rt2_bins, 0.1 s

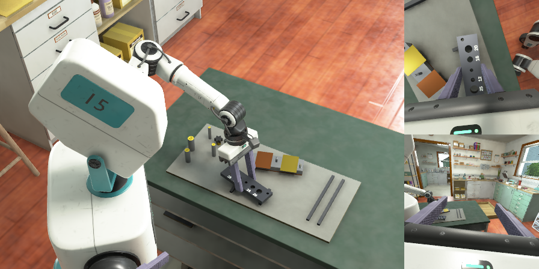R 192 -296 466, 84 54 -7, 53 -84 -8, 128. L 445 276 41, 11 -17 -98, -82 -57 0, 50. Base. Camera 161 -837 1363, 10 71 -70, 98 -19 -5

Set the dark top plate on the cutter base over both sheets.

0 128 128 128 128 128 128 0 128 128 143 128 128 128 173 128 128 128
